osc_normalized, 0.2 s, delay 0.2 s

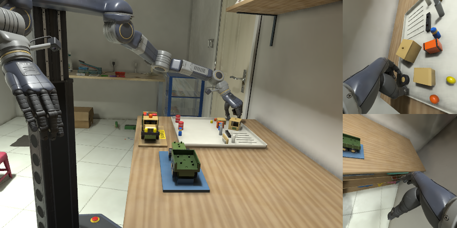R 400 -287 202, 0 0 -100, 100 0 0, 96, tips 15 -12 123, 21 106 124, 4 106 125, -13 107 122, -28 104 102. L 437 693 28, 5 25 -97, -98 21 0, 25, tips 15 -18 124, 15 -75 125, 6 -43 74, -10 -40 66, -22 -39 60. Base. Camera 928 -538 387, -57 78 -27, 80 60 6

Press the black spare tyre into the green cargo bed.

[0.000, 0.000, 0.000, 0.000, 0.000, 0.000, -1.00, 0.000, 0.000, 0.000, 0.000, 0.000, 0.000, 0.000, 0.000, 0.000, 0.000, 0.000, 0.000, 0.000, 0.000, 0.000, 0.004, -0.005, -0.004, -0.005, -0.002, -0.004, 0.47, 0.000, 0.000, 0.000, 0.000, 0.000, 0.000, 0.000, 0.000, 0.000, 0.000, 0.000, 0.000, 0.000, 0.000, 0.000, 0.000, 0.000, 0.000]
